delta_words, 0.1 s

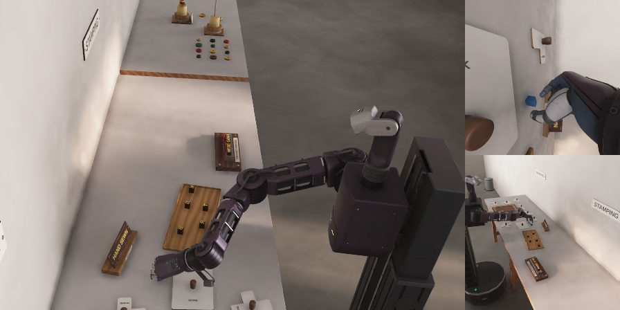R -104 1171 1011, -30 76 57, -89 -1 -46, 19, tips 13 18 105, 13 61 105, 5 37 62, -9 33 55, -18 32 50. Base. Camera 1983, 5 58 81, 100 -9 0

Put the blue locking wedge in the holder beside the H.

R left 1 down 2 tipaway 0 close 1t500502500i500497500m500500500r500500499l500500500 B500500500
